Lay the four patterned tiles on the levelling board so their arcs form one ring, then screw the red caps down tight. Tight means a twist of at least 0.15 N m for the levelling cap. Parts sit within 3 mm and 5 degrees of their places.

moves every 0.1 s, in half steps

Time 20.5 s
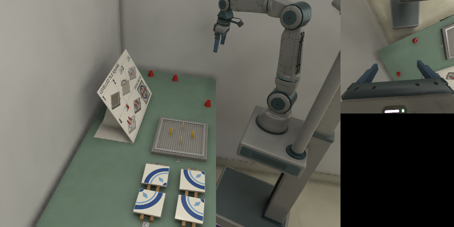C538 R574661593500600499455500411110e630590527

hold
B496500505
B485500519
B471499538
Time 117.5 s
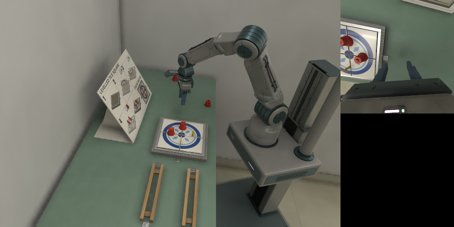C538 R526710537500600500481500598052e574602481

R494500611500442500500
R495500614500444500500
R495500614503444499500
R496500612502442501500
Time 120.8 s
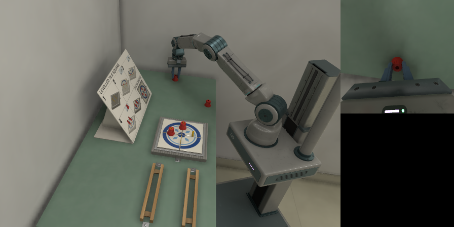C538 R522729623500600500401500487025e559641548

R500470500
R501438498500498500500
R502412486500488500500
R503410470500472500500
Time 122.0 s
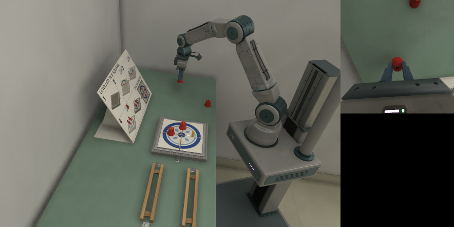C538 R527709584500600501489500401025e576608526

R510502409499410497500
R512502409498410499500
R513502407500410500500
R511502407500408500500
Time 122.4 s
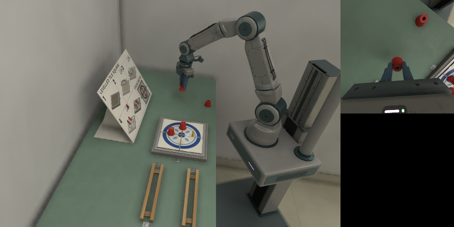C538 R529710564500600501554501416025e584601519

R510502409500408500500
R510502409501410498500
R510502409501410498500
R511502407498408499500
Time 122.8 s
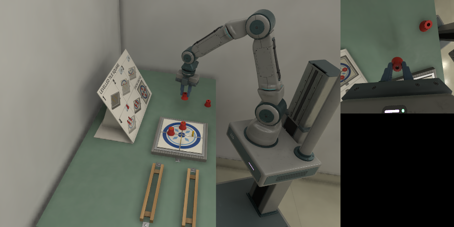C538 R532710544500600501595500469025e591596512

R513502407498410499500
R512502409500410500500
R511502407500410500500
R511502407500408500500
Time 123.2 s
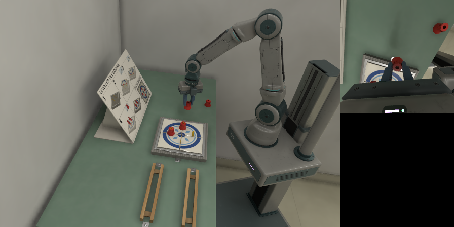C538 R534711524500600501594500535025e597593506

R510502409501408498500
R510502409499410497500
R511502407498410499500
R513502407500410500500
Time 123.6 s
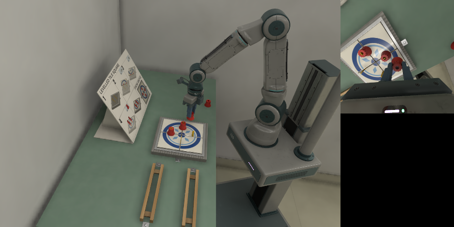C538 R537711504500600500550500586025e600591501

R512502409500410500500
R509502413498412499500
R508502429498430499500
R508502450500452500500e496502513
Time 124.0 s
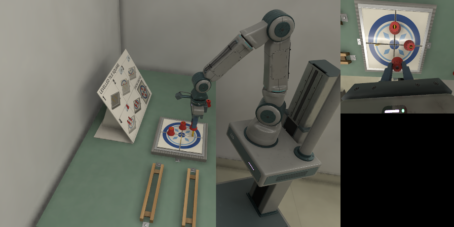C538 R539711488500600500495500600025e601591497

R504502474500474500500e495502522
hold
R499500497
hold
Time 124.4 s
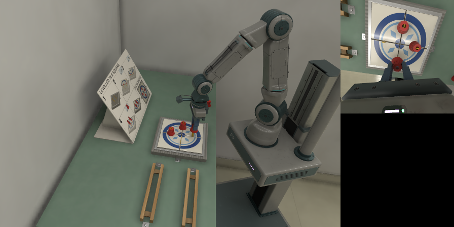C538 R539712485500600500488500599025e601591499

hold
R499512502
R497524501
R497530501
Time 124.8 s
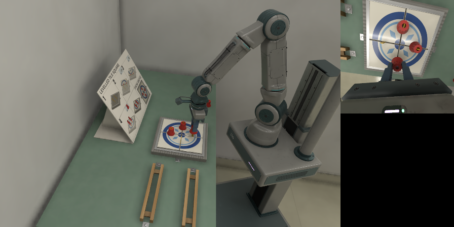C538 R539715486500600500488500599025e598592501

R498530499
R501524498
R500518500
R500512500
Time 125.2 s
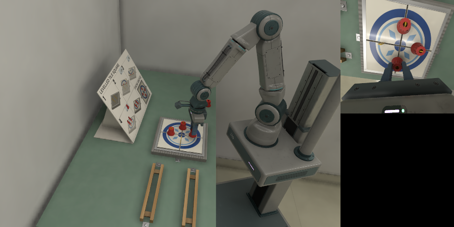C538 R539720486500600500488500599025e593594503

R500508500500506500500
R500508500500542500500
R500508500500584500500
R500508500500608500500
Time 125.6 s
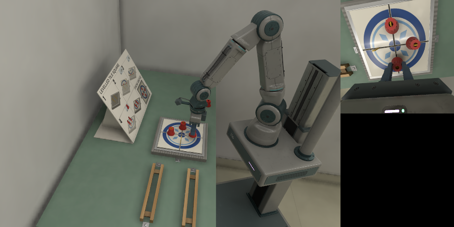C538 R539720486500600500528500596025e593593502

R500508500500614500500
R501508498499614502500
R501506498499614502500
R499506497497614501500
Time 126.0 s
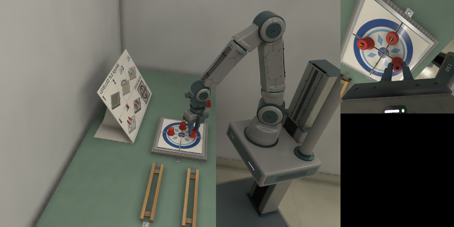C538 R539720486500600501590500543025e594593497

R499506497497614501500
R499506497497614501500
R499506497497614501500
R497504497499614502500
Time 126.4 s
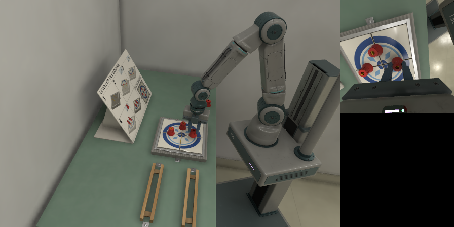C538 R539720486501600501593499462025e594593494

R497504497499614502500
R496504499499614504500
R496504499499614504500
R496504499499614502500
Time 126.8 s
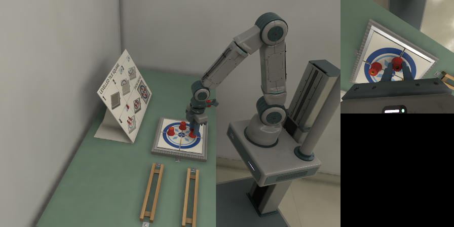C538 R540720486501600500534500406025e594593491

R496504499499614502500
R496504499499614502500
R496504501499614502500
R496504501499614502500
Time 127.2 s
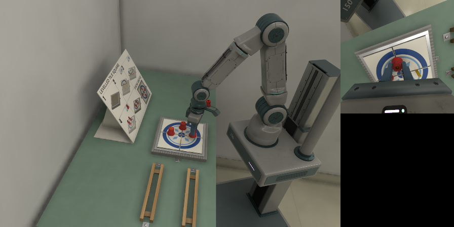C538 R540720486501600500453500412025e594593489

R496504501501614503500
R496504501501614503500
R496504501499614502500
R496504501499614502500
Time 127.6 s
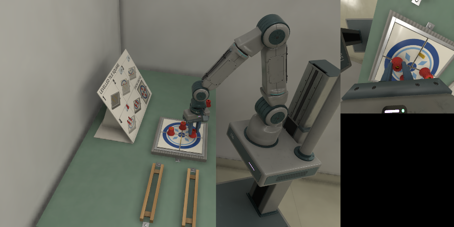C538 R539720486501600500403501475025e594593486

R495504503499614502500
R497504503499614502500
R497504503499614502500
R497504501500614500500
